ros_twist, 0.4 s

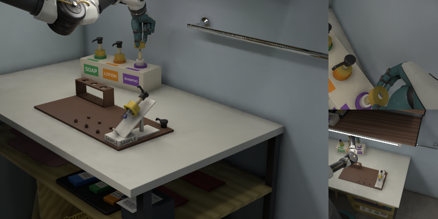R 472 -691 982, 0 0 -100, 94 -35 0, 32, tips 15 21 124, 25 68 126, 6 68 125, -10 43 56, -22 42 51. Base. Camera -1547 -654 1469, 93 -6 -35, -6 -100 0

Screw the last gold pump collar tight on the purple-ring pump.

twist: {linear: {x: 0.002, y: -0.001, z: -0.058}, angular: {x: -0.01, y: 0.02, z: 0.00}}
gripper: {position: 0.017}
thumb: {thumb_x: 0.000, thumb_y: 0.000, thumb_z: 0.000}
index: {index_x: 0.000, index_y: 0.000, index_z: 0.000}
middle: {middle_x: 0.000, middle_y: 0.000, middle_z: 0.000}
ring: {ring_x: 0.000, ring_y: 0.000, ring_z: 0.000}
little: {little_x: 0.000, little_y: 0.000, little_z: 0.000}
cmd_vel: {linear: {x: 0.000, y: 0.000}, angular: {z: 0.000}}
